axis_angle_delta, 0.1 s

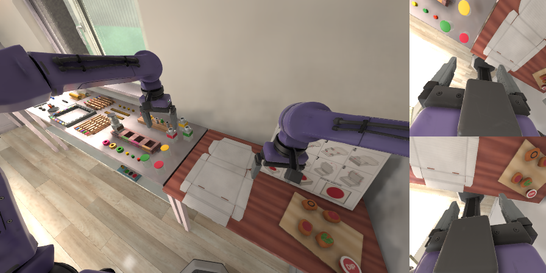R 384 -169 290, 1 0 -100, 0 -100 0, 94. L 535 228 338, 1 0 -100, 0 -100 0, 94. Base. Camera 125 9 667, 74 9 -67, 12 -99 0

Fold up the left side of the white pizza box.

right position: 0.6 0.1 -0.2; rotation: -0.17 0.98 -0.04 0.4
left position: 0.6 0.1 -0.4; rotation: -0.12 0.99 0.01 0.4
base: 0.1 0.0 0.0
